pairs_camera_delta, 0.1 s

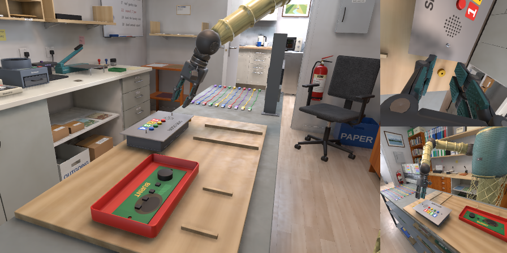R -33 -106 1009, -41 80 44, -85 -51 14, 38. Camera 367, 3 -94 -34

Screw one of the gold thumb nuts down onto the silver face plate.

position x=+3 y=-2 z=+29 rotation rx=-3.7 ry=+3.7 rz=-10.5 grip=-1
